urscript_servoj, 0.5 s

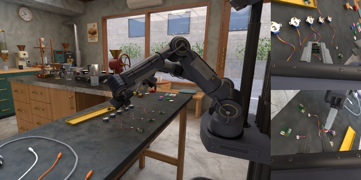R joints 1 70 77 77 116 -54 -57, 491 215 147, 8 74 -67, 77 38 51, 24. L joints -6 43 -58 77 68 93 100, 543 304 92, 27 -75 -61, -49 -65 58, 19. Torso joints 430. Camera 148 1040 349, 40 -89 -21, -91 -41 0
servoj([0.0106, 1.2282, 1.3378, 1.3498, 2.0318, -0.9420, -0.9932]) # right
rq_move(200) # right
servoj([-0.0969, 0.7586, -1.0120, 1.3435, 1.1793, 1.6275, 1.7391]) # left
rq_move(210) # left
set_torso([0.430])

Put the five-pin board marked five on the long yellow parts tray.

servoj([0.0095, 1.2285, 1.3376, 1.3486, 2.0318, -0.9423, -0.9938]) # right
servoj([-0.0715, 0.7932, -0.9614, 1.2942, 1.3022, 1.4975, 1.4494]) # left
rq_move(229) # left
